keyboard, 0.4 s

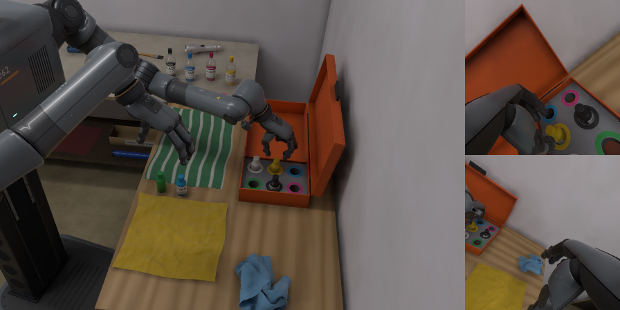R -125 669 761, 0 100 0, 95 0 -31, 96, tips 17 -13 122, 29 106 124, 6 107 125, -18 107 121. L 174 918 1021, 0 100 1, -99 0 11, 36, tips 17 -21 124, 26 -73 125, 6 -73 125, -13 -40 67. Base. Camera 1027, 3 67 74, 100 -4 0

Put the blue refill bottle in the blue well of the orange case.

L> a60 r12 s16
